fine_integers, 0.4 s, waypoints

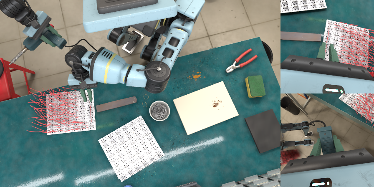R 486 -186 106, 0 58 -82, 100 1 0, 37. L 629 62 53, 50 36 -79, 57 -82 -1, 13. Camera 688 361 1050, -19 -11 -98, -50 86 0
48625,-18597,10569,-18571,-18808,-5945,3698,62936,6234,5341,-26622,-8366,-9194,1333

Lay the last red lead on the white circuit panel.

48628,-18602,10636,-18595,-18843,-5951,2747,61863,8358,9300,-27445,-6568,-9099,2376
